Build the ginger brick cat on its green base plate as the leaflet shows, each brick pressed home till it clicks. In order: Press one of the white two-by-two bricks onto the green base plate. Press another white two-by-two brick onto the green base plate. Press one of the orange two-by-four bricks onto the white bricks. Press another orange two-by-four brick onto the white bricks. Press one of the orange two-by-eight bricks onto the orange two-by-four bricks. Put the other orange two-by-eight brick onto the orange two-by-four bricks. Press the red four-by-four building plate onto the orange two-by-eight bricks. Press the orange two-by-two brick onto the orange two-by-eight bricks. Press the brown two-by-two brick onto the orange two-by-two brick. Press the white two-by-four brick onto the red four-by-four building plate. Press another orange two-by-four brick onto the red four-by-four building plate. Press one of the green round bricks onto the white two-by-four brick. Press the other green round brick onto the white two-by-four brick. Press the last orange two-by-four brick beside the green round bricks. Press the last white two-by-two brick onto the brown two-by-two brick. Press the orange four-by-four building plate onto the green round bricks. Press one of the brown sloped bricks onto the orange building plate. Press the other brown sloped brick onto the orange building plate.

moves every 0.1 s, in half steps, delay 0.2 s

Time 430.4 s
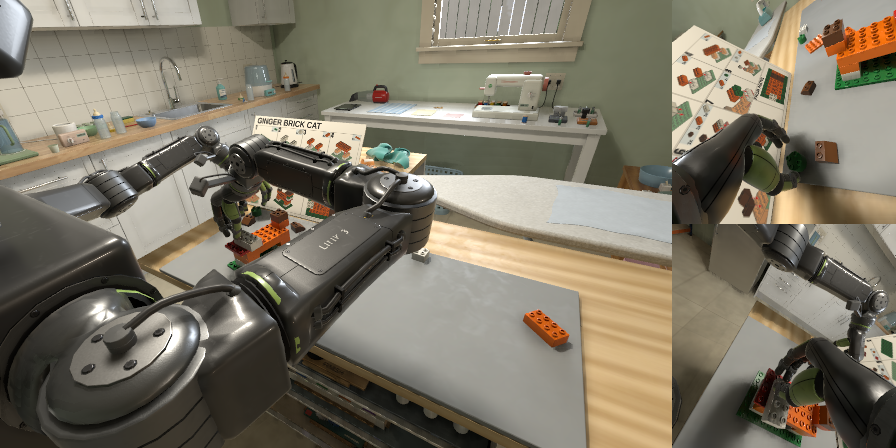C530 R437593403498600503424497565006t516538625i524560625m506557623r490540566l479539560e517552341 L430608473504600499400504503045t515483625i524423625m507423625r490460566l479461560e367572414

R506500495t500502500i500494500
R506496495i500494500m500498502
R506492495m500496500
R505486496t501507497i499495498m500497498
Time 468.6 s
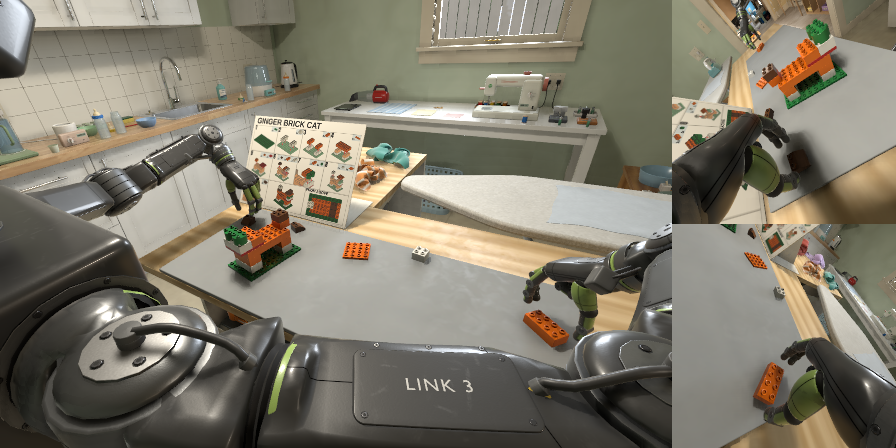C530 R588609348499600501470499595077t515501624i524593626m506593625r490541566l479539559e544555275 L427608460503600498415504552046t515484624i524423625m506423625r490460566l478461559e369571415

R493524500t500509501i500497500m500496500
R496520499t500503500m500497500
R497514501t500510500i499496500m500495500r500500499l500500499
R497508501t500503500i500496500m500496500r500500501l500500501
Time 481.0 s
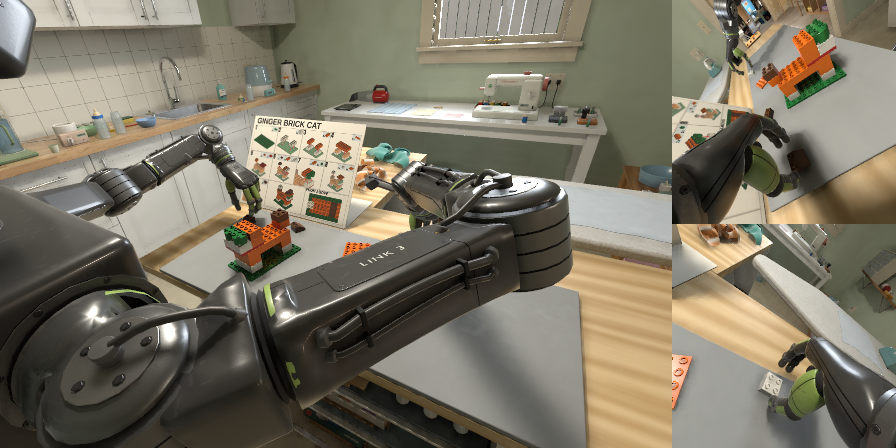C530 R545609407501600502561498579045t515517624i523577625m506577625r490540566l478539560e538543311 L427608460503600498415504552046t515484624i524423625m506423625r490460566l478461559e369571415

R499522497t500503500m500497500r499500500l501500500
R498516499t501510498i500495499m500495499r500500499l501500499
R498506499t499502500i500497500m500497500r500500501l501500500
R499502497i500496501m500496501
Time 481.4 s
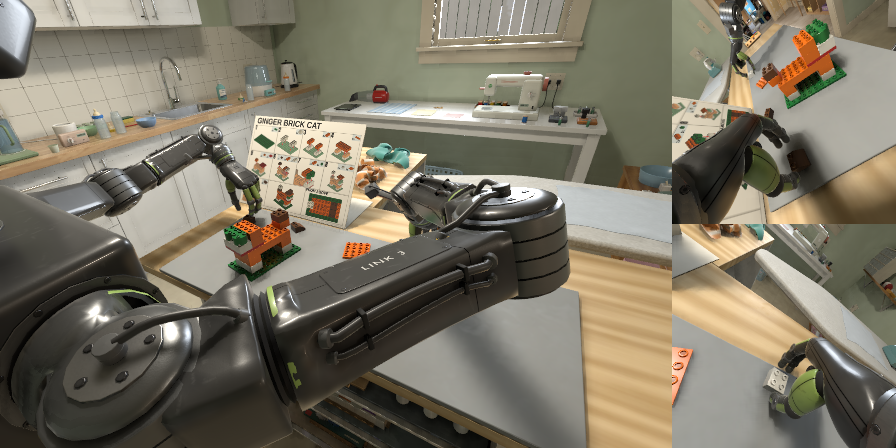C530 R545614406500600502561498579037t516522624i523575625m506575625r490540566l479539559e538546312 L427608460503600498415504552046t515484624i524423625m506423625r490460566l478461559e369571415

Rt499500501i500497501m500497501
R499500497t500502500i500496500m500496500
Rt500503501i500494500m500495500
R498494499t500501500i500498500m500498500r500500499
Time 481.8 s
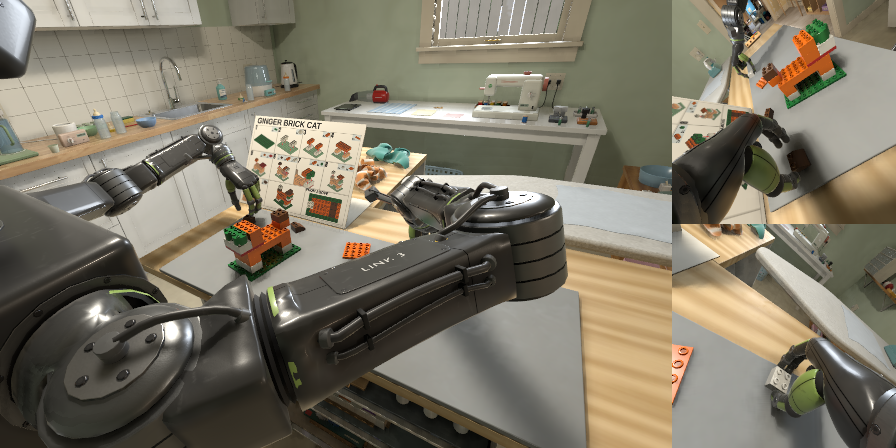C530 R545616407501600502561498579031t515525624i523571626m506570625r490540567l479539559e538546312 L427608460503600498415504552046t515484624i524423625m506423625r490460566l478461559e369571415

R497488498t501516496i499492498m500493497r500500498l500500499
R484474501t503531488i498486495m500487494r500500497l500500497
R469462506t505538483i498482493m499483492r500500497
R438458513t505536484i498482494r500500497e486472524
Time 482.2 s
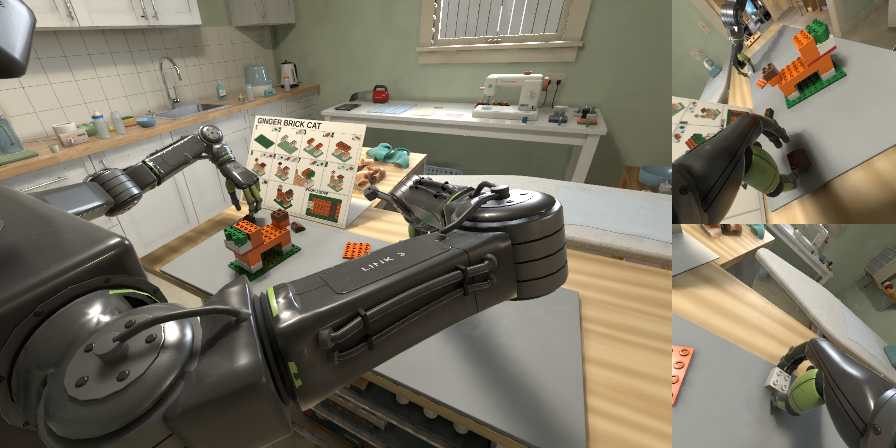C530 R544614407501600502561498579027t515526624i523568626m506568625r490540565l479539559e538546312 L427608460503600498415504552046t515484624i524423625m506423625r490460566l478461559e369571415

R410460518498502499500t504536484i498480493m499481492r500500497l501500498
R399462520498504499500r500500497l501501498
R398464522r500500497l500501498
R398468522500502500500r500500497l500500498e463476550
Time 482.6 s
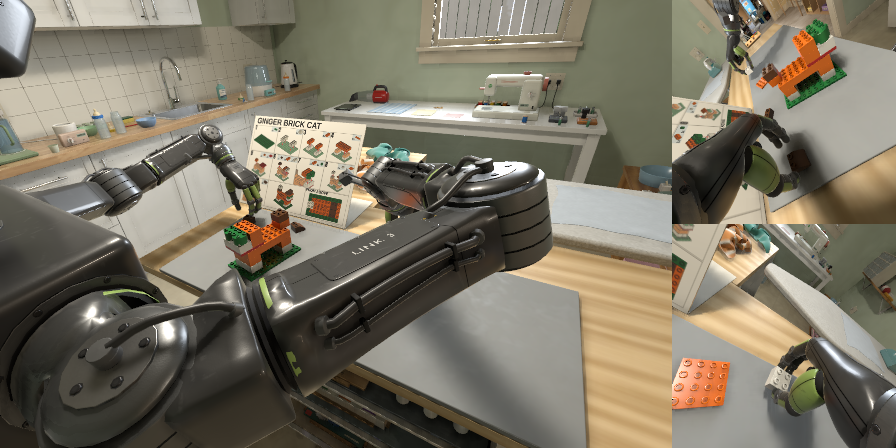C530 R529606410501600502562498579025t515528624i524568625m506568625r490540562l479540556e535540316 L427608460503600498415504552046t515484624i524423625m506423625r490460566l478461559e369571415

R399468520l500500498
R399466520500502500500r500501497l500501498
R397466519
R399468520500502500500e443480555
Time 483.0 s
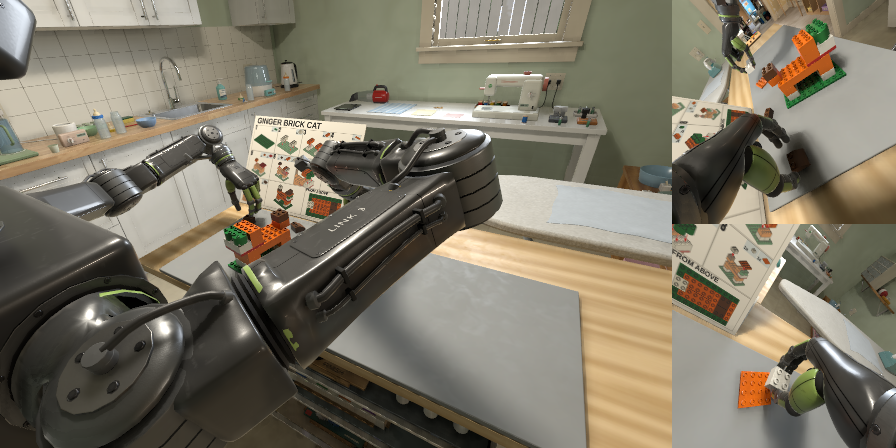C530 R507599415501600502563498578025t515528624i524568625m507568625r490540559l479540553e528536327 L427608460503600497415504552046t515484624i524423625m506423625r490460566l478461559e369571415

R399468520500504500500t505536484r499501499l500501499e435478555
R399468520e432482553
R399468520e430486549
R401470520500502500500r500502499e426488544
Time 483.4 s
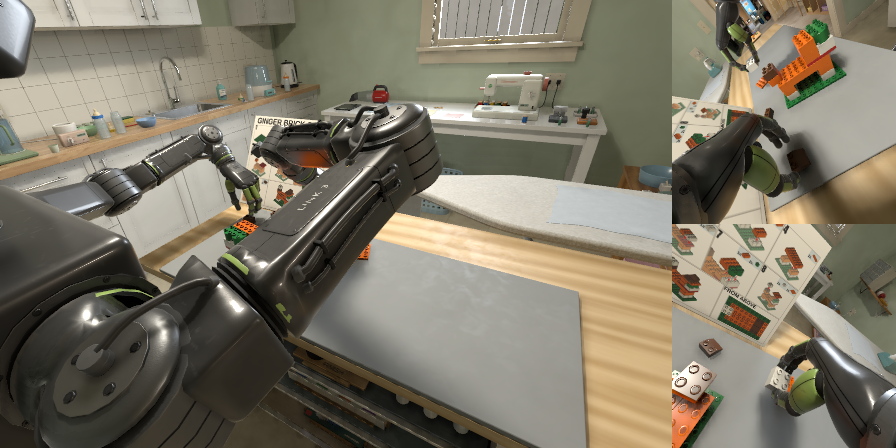C530 R484592420502600502565497576025t515528624i524568625m507568625r490541557l478542552e515531339 L426608461503600498415504552046t515484624i524423625m506423625r490460566l478461559e369571415

R410476518e428498540
R430492513e448516532
R457508507e471532524
R482512502e488530514
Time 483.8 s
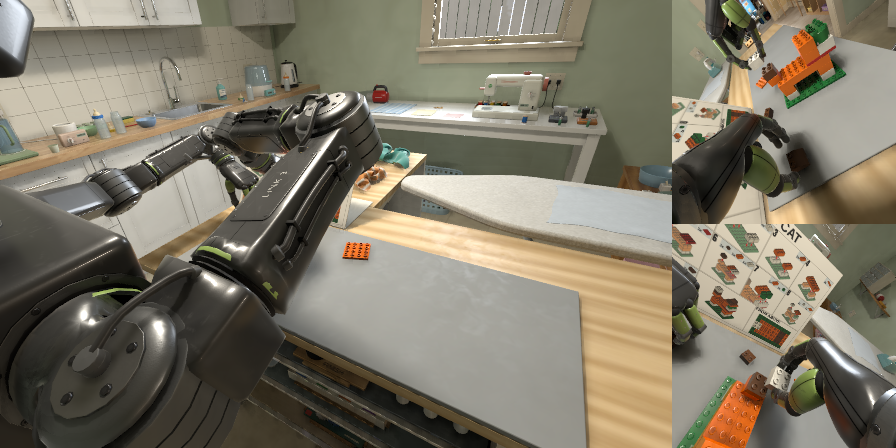C530 R463587425502600502565498576025t515528624i524568625m507568625r490543556l478542551e500528348 L426608460503600497415504552046t515484624i524423625m506423625r490460566l478461559e369571414

R497508498e497522508
R501504496502500501500e501520506
R501502496e502518504
Re499512504
